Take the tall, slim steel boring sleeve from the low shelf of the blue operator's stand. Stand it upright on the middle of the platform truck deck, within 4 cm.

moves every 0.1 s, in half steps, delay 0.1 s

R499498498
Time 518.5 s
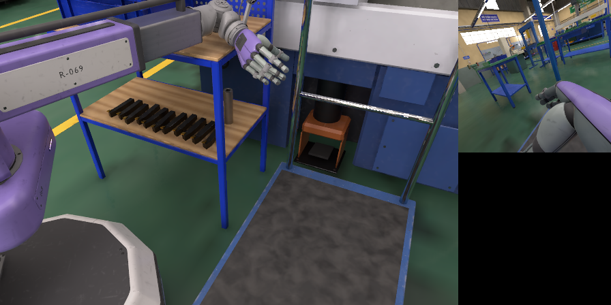C538 R532584443585549481484490402093t515490622i521603619m504605623r487605619l472601598e475564461

hold
Ri501500500r500493502l500498501
Ri502500500m501500500r500464501l501481507
Rm502500500r501442485l504457503
Rm502500500r503438464l509439482
Ri501500500r504460461l509451468
Rr503483471
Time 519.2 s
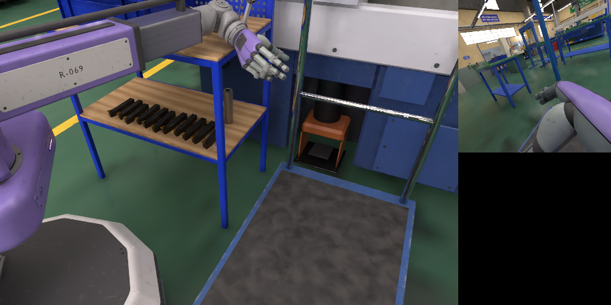C538 R532584443585549481484490402093t515490622i523603619m506605623r488549608l475560603e475564461

Rr501497489l503492483
Rr500499495
R504494487502502499500t500504500i500497501m500496500r500499497l501499497
R513486469504506498500t500507500i500494502m500493500
R519478445503510496500t500510500i500491503m500490500l501500499
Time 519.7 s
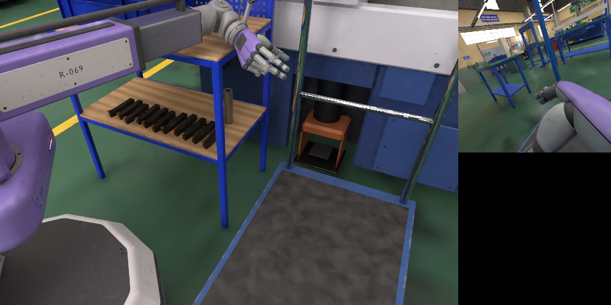C538 R532584443585549481484490402093t515490622i524603619m506605623r491532580l481533572e476564460

R519478425503512496500t500511500i500492502m500489500
R515482407504514495500t500505500i500496501m500495500
R507488393504518495500t500505500i500496501m500495500
R497498386504520495500t500501500i500496501m501500500
R488510389504518495500t500505500i500494501m500497500r500500498l501500499
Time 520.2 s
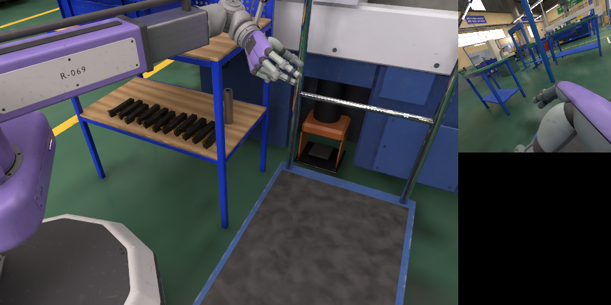C538 R536580422584547473472494404076t515502622i524593622m506593623r491531579l482532571e481561445

R478520392504518498500t500499500i500499500m500499500r500500499l501500500
R469526397504518498500t500502500i500499500m500498500
R458536402504516498500t500499500i500502500l500500501
R450542409502516499500t500501500
R444546419502514499500
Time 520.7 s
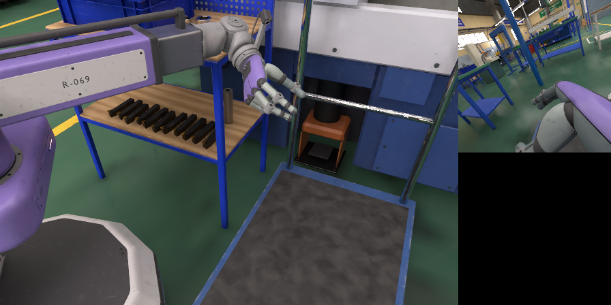C538 R531585397581546463459498409070t515505622i524589623m506590623r491531578l482532570e479565425

R444546430503514501500
R447542446503510501500
R457534461501508502500
R471522474
R487510489
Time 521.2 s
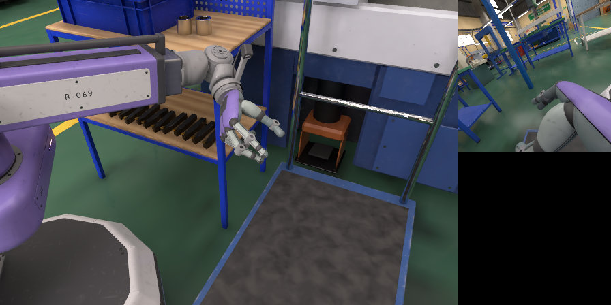C538 R516597378577547456450500414070t515505622i524590623m506590623r491531578l482532570e469573412

hold
hold
hold
hold
R499506498e502506499
R499520498e500522500
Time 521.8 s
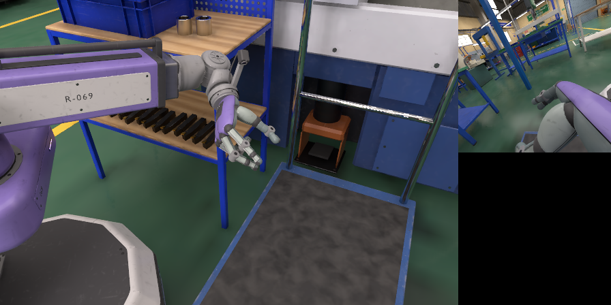C538 R515598377576547455449500414070t515505622i524590623m506590623r491531578l482532570e468574411

R499536498e501538502
R500548500e501548502
R500556500e503554501
R500554500e503552501
R499550498e502550499
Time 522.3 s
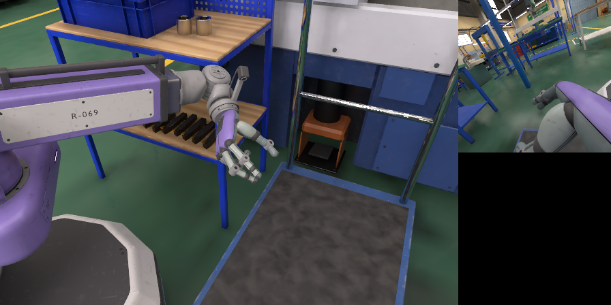C538 R514609377576547455449500414070t515505622i524590623m506590623r491531578l482532570e468584411

R499546498e502546499
R499546498e502546499
R500546500e503546501
R500548500e503548501
R500544500e503546501
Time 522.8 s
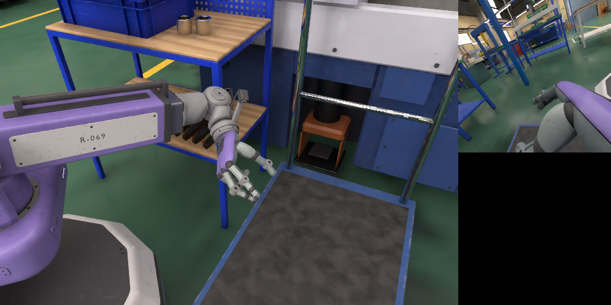C538 R514622377576547455449500414070t515505622i524590623m506590623r491531578l482532570e468597411

R499536498e502538499
R499522498e502524499
hold
hold
hold
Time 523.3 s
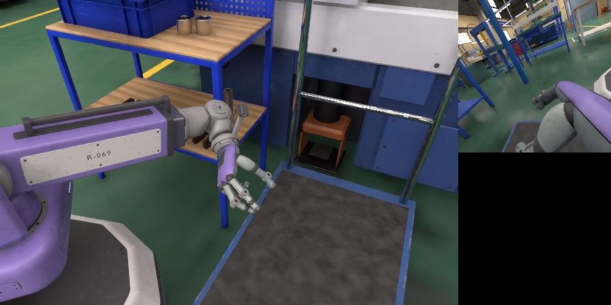C538 R514629377576547455449500414070t515505622i524590623m506590623r491531578l482532570e468605411

hold
R492508511499498498500
R481518524496494497500
R469528541495490496500
R460532552493488495500
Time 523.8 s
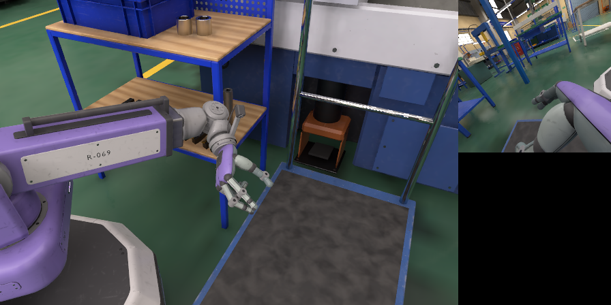C538 R513631379577546456450499413070t515505622i524590623m506590623r491531578l482532570e466607412

R454536567493486495500
R447536577493484495500
R442532584493482495500
R440526585495482496500
R439520586496480497500
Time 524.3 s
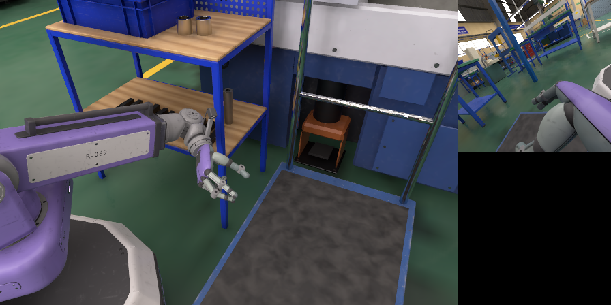C538 R501639397585538463462495408070t515505622i524590623m506590623r491531578l482532570e451618424

R438512584497480499500
R436508585500478500500
R436504585501476502500
R439502586503474501500
R441500587503470501500
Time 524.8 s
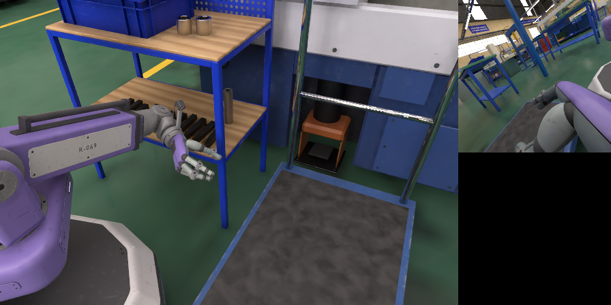C538 R484643420591536479480494402070t515505622i524590623m506590623r491531578l482532570e431622437

R446498587503468501500
R451496588503464501500
R459496591504462500500
R470496590504462500500
R483494592504462500500
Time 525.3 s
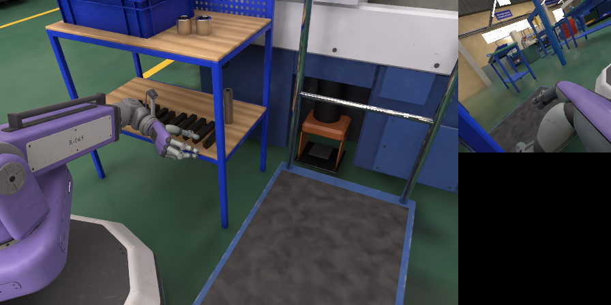C538 R471643444593536507509496400070t515505622i524590623m506590623r491531578l482532570e414621445

R492494594503462501500
R503494593503462501500
R512494593503462501500
R522492590504462500500
R530492588504464500500
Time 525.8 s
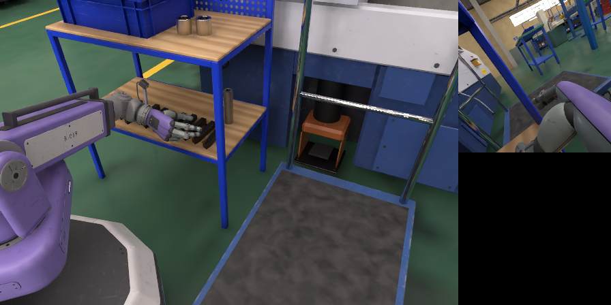C538 R469642469586536537540498408070t515505622i524590623m506590623r491531578l482532570e409620452

R533494577502468499500
R533494568502470499500
R533494555502476499500
R532494544502482499500
R526496534502488499500
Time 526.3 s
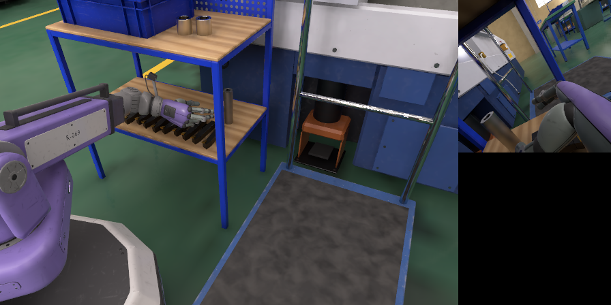C538 R476641489573535558562500422070t515505622i524590623m506590623r491531578l482532570e415620457

R521496523
R512496510500496500500
hold
R502498499
hold
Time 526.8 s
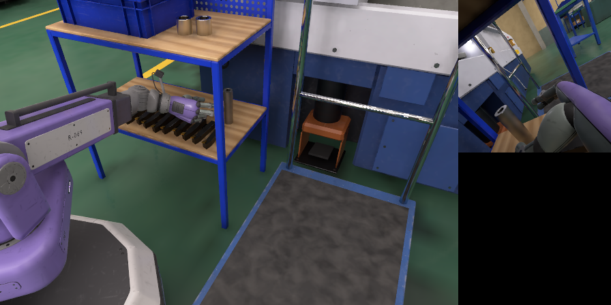C538 R480640494570534563567500426070t515505622i524590623m506590623r491531578l482532570e419620459

hold
R516500501t500503500i500497500m500497500
R532502506t500507500i500494500m500493500
R544506520t500510500i500491500m500490500
R547510530i500494500m500495500
R542508532t499500500i500494500m500495500
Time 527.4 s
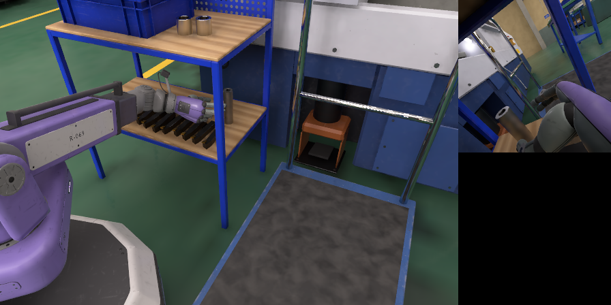C538 R485641495570534563567500426061t515509622i524586623m506585623r491531578l482532570e424621461

R535506529t500498500i500497500m500498500
R527502522t500499500
R520502517t500503500
Ri500498500m500498499l501500500
R504498503t500508499i500495500m500495499r500499497l501500498
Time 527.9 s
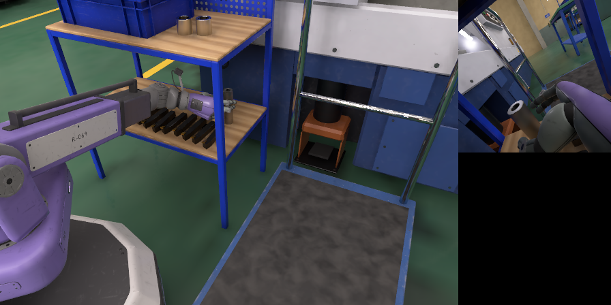C538 R495643503570534563567500426051t515513622i524579623m506579623r491531578l482532570e431623469

Rt500501500i500500501m499500500r500500499l501500500
Ri500501500m500502500r500500501
Rr500500501
Rt500499500
hold
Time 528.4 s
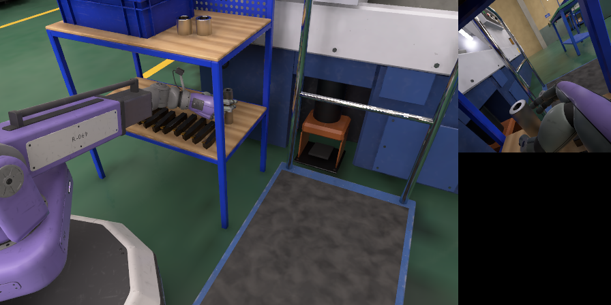C538 R495643504570534563567500426047t515517622i524578623m506579623r491531578l482532570e432623469

R499498498
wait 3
Rt500503500i500497500m500497500
Rt500507500i500493500m500494500
Rt500510500i500490500m500491500
Rt500511500i500489500m500489500
Rt500510500i500490500m500489501
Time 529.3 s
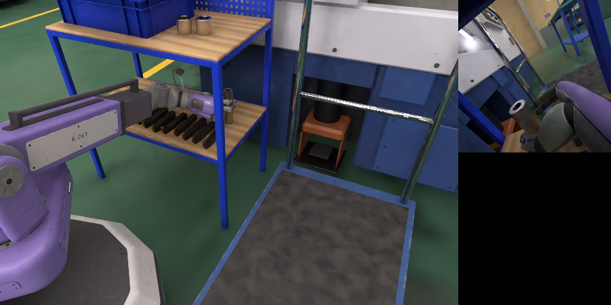C538 R495643504570534563567500426036t515522622i524572623m506574622r491531578l482532570e432623469

Rt500502499i500501500m500501500r500500499
Rt502515494i499495498m500498497r500499497l501500498
Rt503528487i498488496m499491494r500499496l501499496
Rt504531486i498484495m499487494r500499496l502499496
Rt504531486i498481494m499484494r500499496l502499496
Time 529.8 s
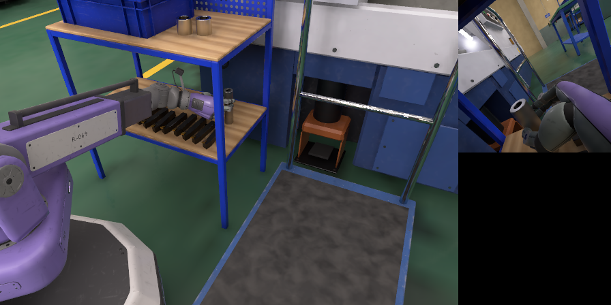C538 R495643504570534563567500426026t515528621i524569623m506569621r492531576l482531568e432623469

R501492497i497479494m500483494r500499496l502500496
R501482497r500499496l501499496
R498470496m500485495r500499496l501499496
R497460495i498481495r500499496l500500497
R495456491
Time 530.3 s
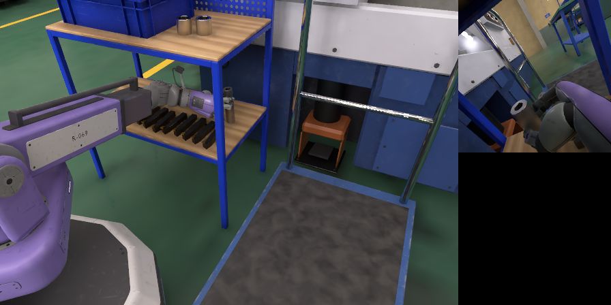C538 R495641503570535563567500426024t513528621i523567623m506568622r492529571l484530562e432620469

R494462489t507532485r500499496l500501498
R494476492
R497488495m499484494r500500496l500501498
hold
hold
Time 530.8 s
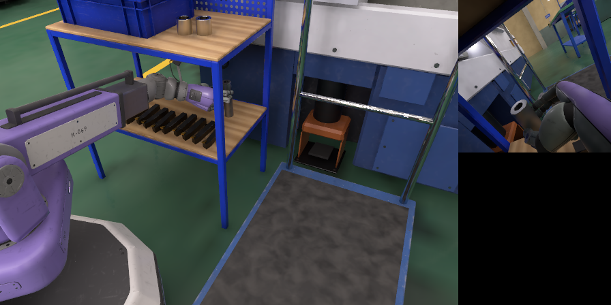C538 R494634502569535563567500426024t513528621i523567623m506568622r492528567l483531558e431615467

Rr500500497
R496494497
R485494485500506500500
R474492471500512500500
R460492453498518501500
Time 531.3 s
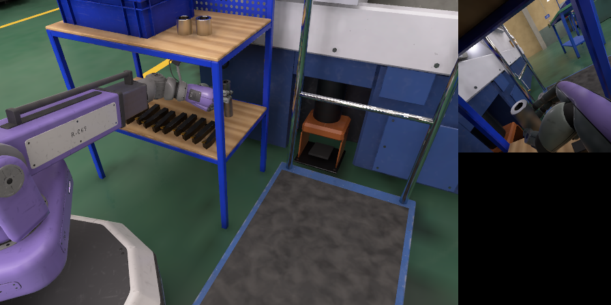C538 R493634501570535562566500425024t514528621i523567623m506567622r492528565l483531557e430615467

R447490437496524502500
R438492424496530500500
R432492416497532499500
R435496410498534501500
R439500403499538503500
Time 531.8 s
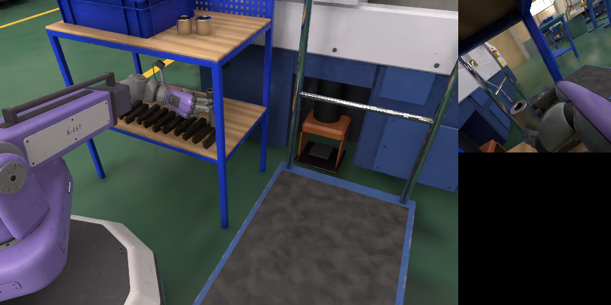C538 R480633484582536545549498413024t514528621i523567623m506567622r492528564l483531557e417613461

R450504400499538503500
R462506396501540502500
R475512391502540504500
R491518392502540504500
R510526393502538504500
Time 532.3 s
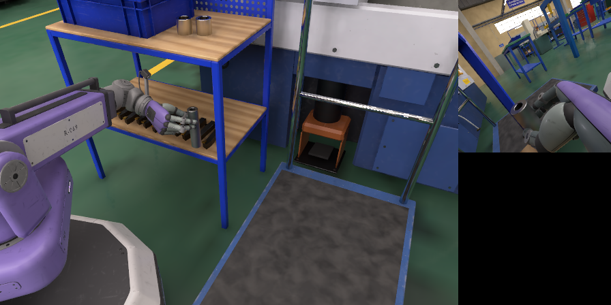C538 R469635457591538516518499402024t514528621i523567623m506567622r492528564l483531557e411613452

R530532401501534502500t508532485
R551538411500528500500
R564540419498520501500
R576542425498514501500
R580542429
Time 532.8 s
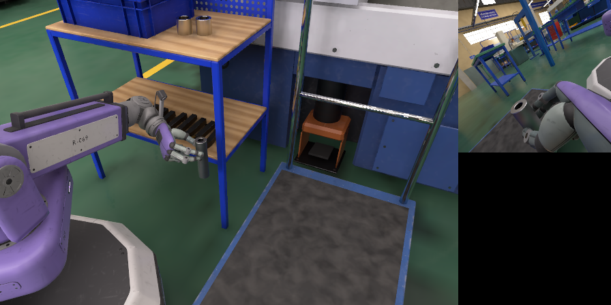C538 R478644432592539492492499400024t515528622i523567623m506567622r492528564l483531557e423620441

R586540431502500499500
R588536434502496499500
R593532436500492500500
R593530440500488500500
R597528443500486500500
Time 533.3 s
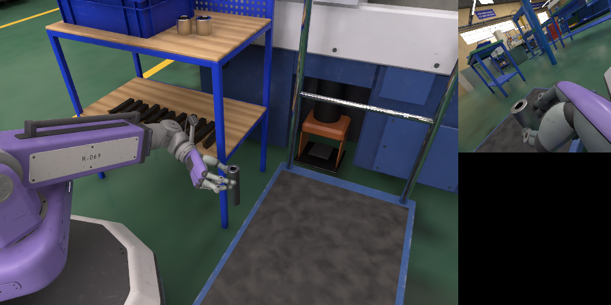C538 R500654415592539492492499400024t515528622i523567623m506567622r492528564l483531557e441628428

R599528444500486500500
R599526448500484500500
R600526450500484500500
R603528451502484499500
R601528452502486499500t505532485i498480494m500486494
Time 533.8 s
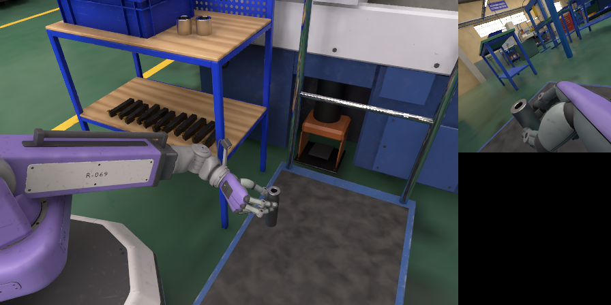C538 R526662401592539504505499400024t515528622i523567623m506567622r492528564l483531557e459635413

R597534452500486500500
R589540454500488500500
R570546461500490500500
R550550470500494500500
R527546482500496500500
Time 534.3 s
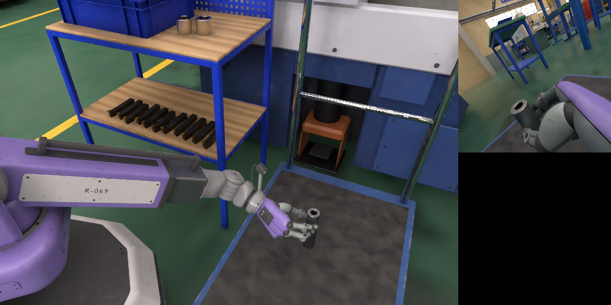C538 R549672391591539515516500401024t515528622i523567623m506567622r492528564l483531557e478644401

R512542489
R503530496
R501524497
R499516498
R500512500
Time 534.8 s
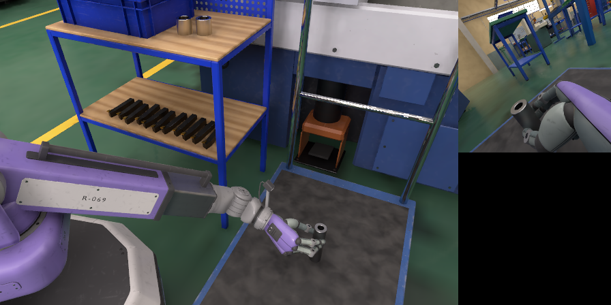C538 R553682388591539516518500402024t514528622i523567623m506567622r492528564l483531557e482654399

R500506500
R499504498
hold
hold
hold
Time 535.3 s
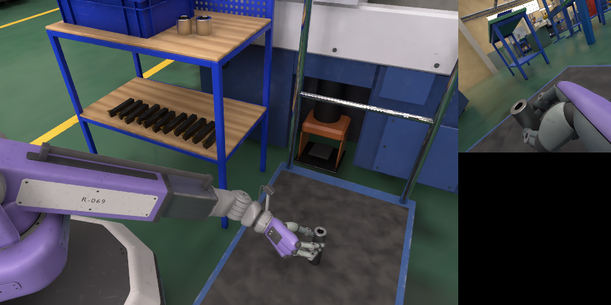C538 R553686388591539516518500402024t515528622i523567623m506567622r492528564l483531557e482656399

R500498500t503517495i499490498m499493498r500500499
Rt499500500i500499500m499500500r500500501
Rt500499500i500501500m500501500r499500500
Rr500500499
Rt500500499i500501500m501501500r500500499
Rt500499500
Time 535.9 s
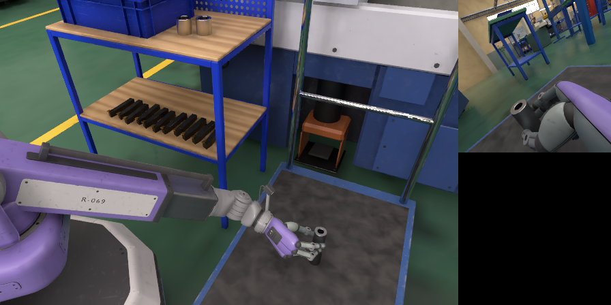C538 R553686388591539516518500402029t514525622i524569623m506569622r492528565l483531557e482656399

Rt500495500i500504500m500505500r500500501
Rt501492500i500509500m500510500r500501506l499501504
Rt501490500i500512500m500513500l499500506
Rt501491500i500510500m500510500l500500510
Ri500504499m500505500r499502507l500501507
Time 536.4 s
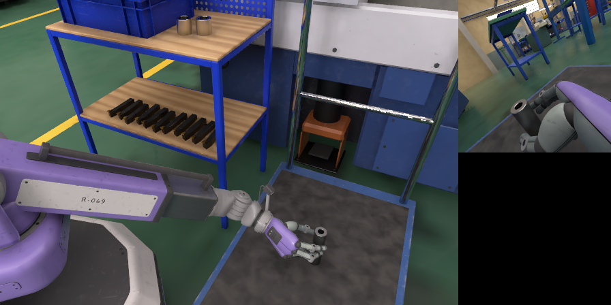C538 R553686388591539516518500402048t515517622i524580623m507580622r492529570l482532561e482656399

Rm500501500r499502507l500501505
R495494498t500499500i500499500r499502504
R486486498r500501502l500500504
R476474497r500500501
R468460494r500500501
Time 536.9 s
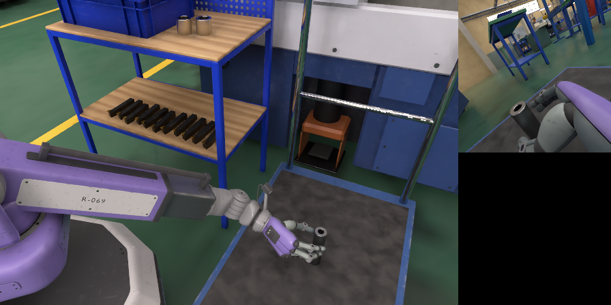C538 R551684388591539516518500402054t515513622i524581623m507583622r491531577l482532569e481655398

R464444492i500501500
R462428493
R465424493
R470428495
R479438495500500500500
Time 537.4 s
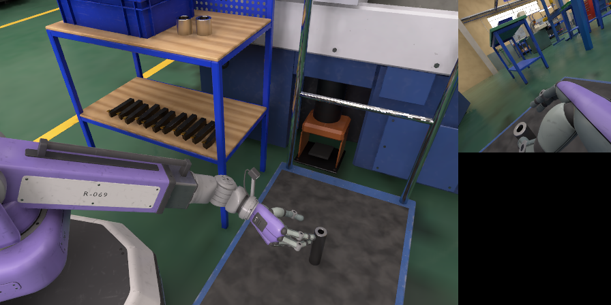C538 R542668386590539516518500402055t515513622i524582623m507583622r491531578l482532570e471642396

R487450496
R492468497
hold
hold
hold
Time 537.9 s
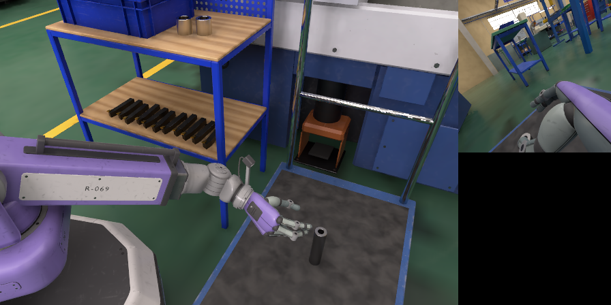C538 R540659386590540516518500402055t515513622i524582623m507583622r491531578l482532570e467632395

hold
hold
hold
hold
hold
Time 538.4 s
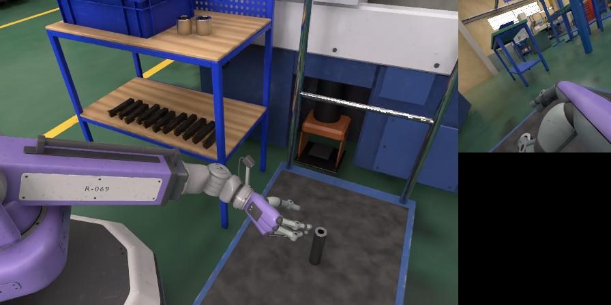C538 R540659386590539516518500402055t515513622i524582623m507583622r491531578l482532570e467632395

hold
hold
hold
hold
hold
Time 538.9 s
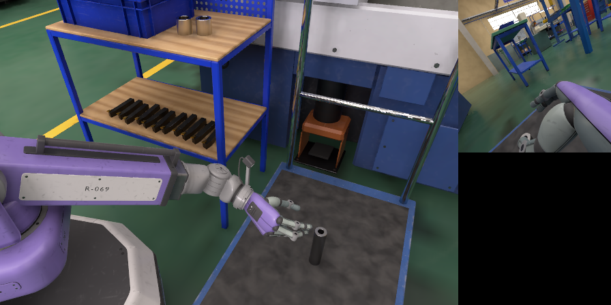C538 R540659386590539516518500402055t515513622i524582623m507583622r491531578l482532570e467632395

done
